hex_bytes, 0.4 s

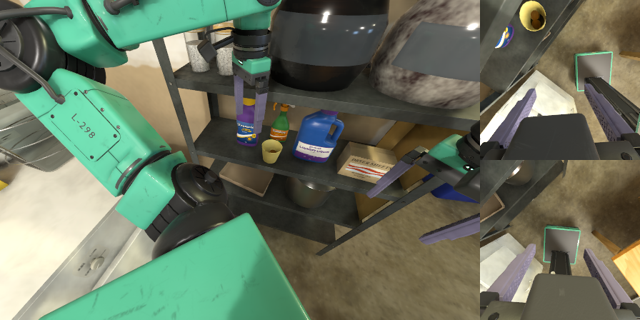R 277 267 117, 0 100 0, 46 0 -89, 80. L 19 227 342, 0 100 0, 46 0 -89, 80. Camera 826, 0 74 67, 100 0 0

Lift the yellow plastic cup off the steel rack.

7F5807A048008008000007FA7F69FA800800800000
